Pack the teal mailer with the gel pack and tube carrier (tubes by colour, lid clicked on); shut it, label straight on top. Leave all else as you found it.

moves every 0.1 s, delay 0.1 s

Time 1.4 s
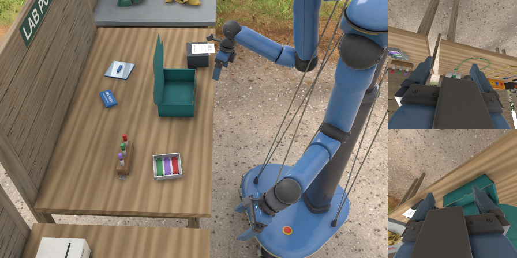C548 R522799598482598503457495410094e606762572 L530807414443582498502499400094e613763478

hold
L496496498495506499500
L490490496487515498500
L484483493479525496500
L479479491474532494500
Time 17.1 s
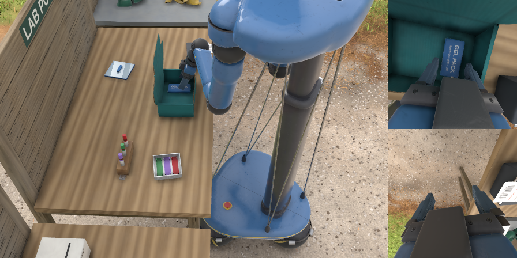C548 R552816671495598517401498484094e587787591 L479824614461592503505499600066e518784535

R515468545510524506500 L510453485514486505500
R516466545512522507500 L499457470517479508500
R517465544512520508500 L489460456518473511500
R516466542512518509500 L484464450516471512500
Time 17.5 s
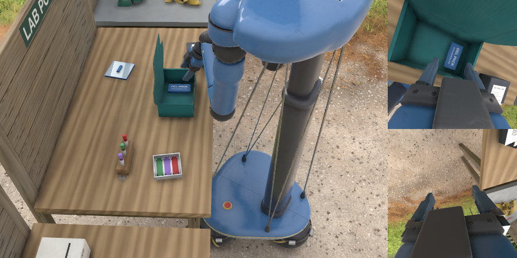C548 R560800693494594535403486522094e581787607 L480802602448585511477474594066e522786524

R515468539512516509500 L481468447515471512500
R512475531509513507500 L478470446514472512500
R508483521506508504500 L477471445513472512500
R504491510503504502500 L475473444512473512500
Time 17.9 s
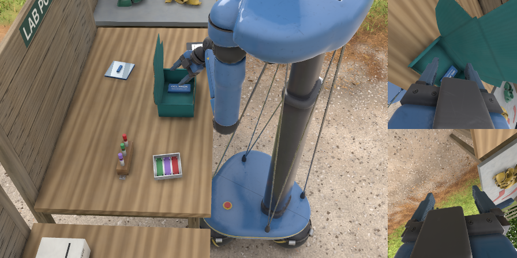C548 R565790707492588547411472536094e580786615 L473790581433574505452452573066e523787512

R501497503 L471475444510474512500
L466480447508476511500
L462487450505479507500
L460501452500486499500
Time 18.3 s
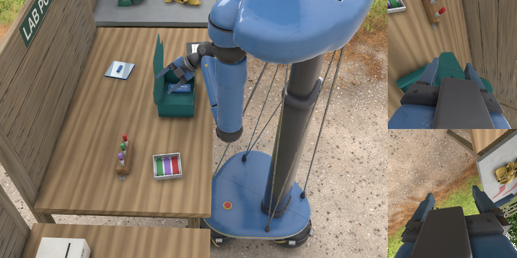C548 R565788708492587549412471538094e580786617 L459781558424563488439434544066e526787502

L462514455497494491500
L469523461498502485500
L476528466502507482500
L481529470506510482500
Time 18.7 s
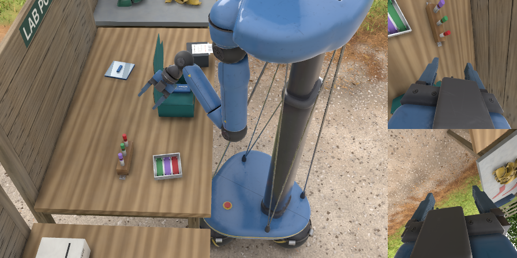C548 R565788708492587549412471538094e580786617 L444788539436575483427446542066e531787503

L484528474508512483500
L487523478509512486500
L489518483509510489500
L493510490506506494500
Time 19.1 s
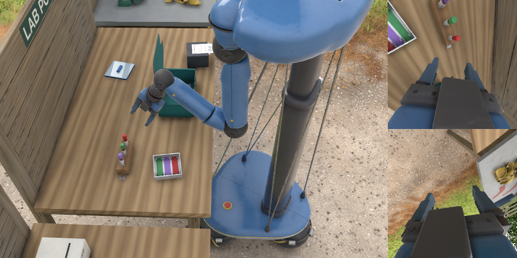C548 R565788708492587549412471538094e580786617 L437800528456590506424459550066e531787509

L498503496502502498500
hold
L500500501500500500500
L500500501
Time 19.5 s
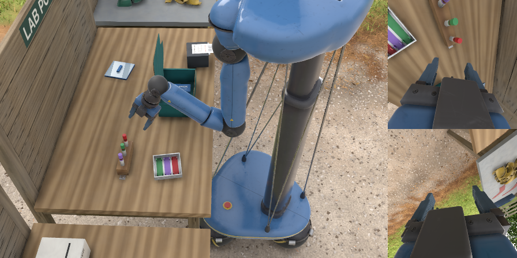C548 R565788708492587549412471538094e580786617 L437801527458590508424460551066e530787509

hold
B499499503
B499497510
B499494520
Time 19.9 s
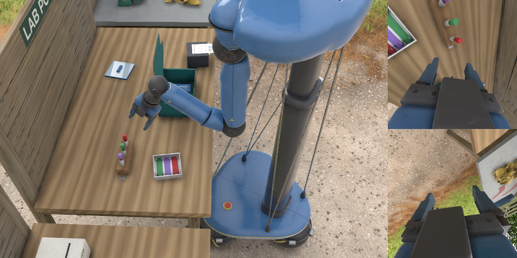C548 R564788708492587549412471537094e580786617 L437801526458590508423460550066e530787509

B499492529
B499489538
R500500500 B499487546
B499484554
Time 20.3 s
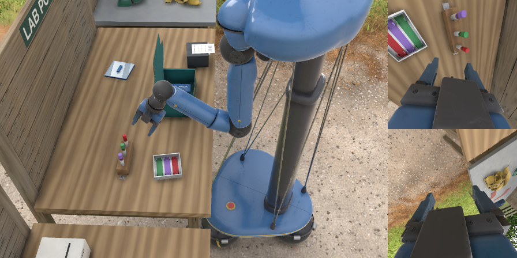C548 R550788710487587548409471528094e576786620 L442801516457590504419460542066e536787508

B498483560
B498481566
B498480570
B498479574
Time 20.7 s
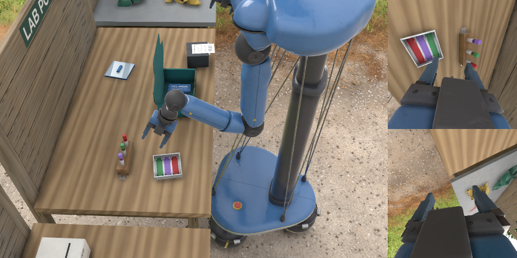C548 R524788710478587544405471510094e566786626 L455801499457590496412460526066e547787509

B498478578
B499477579
B499477579
B498478578
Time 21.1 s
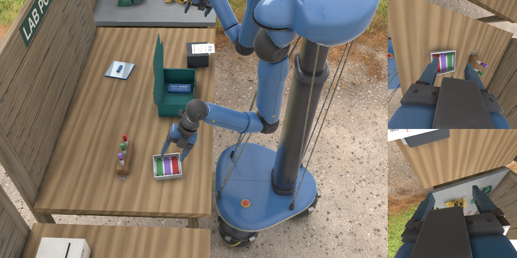C548 R491788702468587538405471487094e553786631 L475801481459590485409459504066e562787513

B498478577
B498479574
B499480570
B499482565
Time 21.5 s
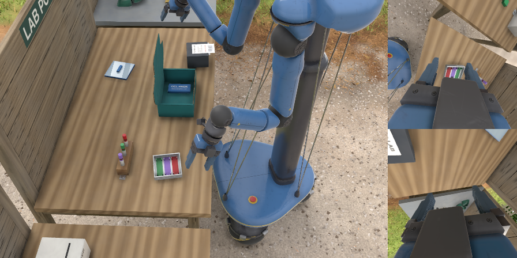C548 R459788685459587528412471463094e535786632 L501801467465590475411459480066e578787522

B498483559
B498485552
B499487545
B499490536
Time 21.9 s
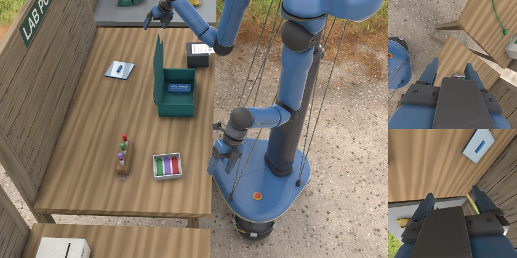C548 R443788672456587522418471450094e527786631 L516801463469590470415460467066e584787528

L500500499 B499492528
B499495519
B500498509
hold
